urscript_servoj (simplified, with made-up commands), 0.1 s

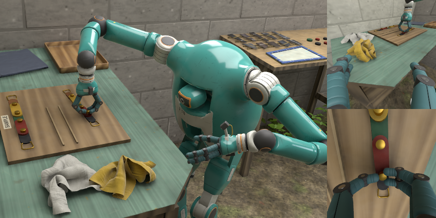R joints 98 88 -78 113 -81 80 63, 446 -312 34, 0 2 -100, -96 27 1, 8, tips 0 -13 130, 12 12 131, -12 12 131. L joints 5 62 18 134 -74 47 -130, 400 204 104, 47 -82 -33, -88 -47 -8, 126, tips 0 75 145, 12 -74 147, -12 -74 147. Torso joints 436. Base. Camera 1355 812 850, -69 -55 -48, -66 75 9
right: servoj([1.7026, 1.5378, -1.3651, 1.9781, -1.4065, 1.4024, 1.0924])
right: rq_move(238)
right: set_thumb([0.000, -0.013, 0.130])
right: set_index([0.012, 0.012, 0.131])
right: set_middle([-0.012, 0.012, 0.131])
left: servoj([0.0880, 1.0887, 0.3159, 2.3373, -1.2922, 0.8177, -2.2639])
left: rq_move(0)
left: set_thumb([0.000, 0.075, 0.145])
left: set_index([0.012, -0.074, 0.147])
left: set_middle([-0.012, -0.074, 0.147])
set_torso([0.436])
set_base([0.000, 0.000, 0.0000])

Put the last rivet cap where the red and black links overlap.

right: servoj([1.6967, 1.5365, -1.3670, 1.9770, -1.4117, 1.3965, 1.0910])
right: rq_move(244)
right: set_thumb([0.000, -0.012, 0.129])
right: set_index([0.012, 0.011, 0.130])
right: set_middle([-0.012, 0.010, 0.130])
set_base([0.000, 0.000, -0.0002])
